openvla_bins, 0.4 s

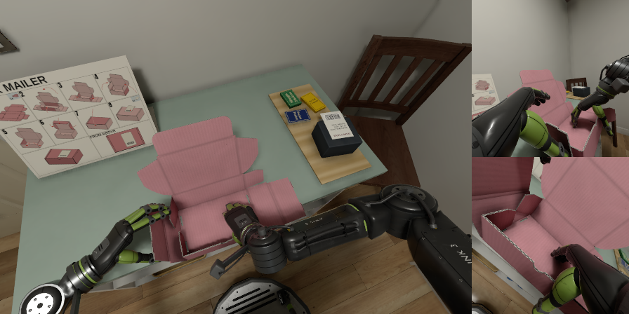R 0 217 625, 1 55 84, -47 -74 49, 96, tips 15 -11 123, 21 106 124, 4 106 125, -13 107 122, -28 104 102. L -178 186 509, 74 8 67, -18 98 9, 96, tips 15 13 123, 21 -106 124, 4 -106 125, -12 -107 122, -28 -104 102. Base. Camera 1471, 0 -49 -87

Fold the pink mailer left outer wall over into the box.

129 128 128 128 128 128 255 128 127 127 128 128 128 128 128 128 128 128 128 128 128 128 133 122 123 114 110 178 250 128 123 129 128 130 129 128 130 128 128 129 128 127 129 128 128 128 128
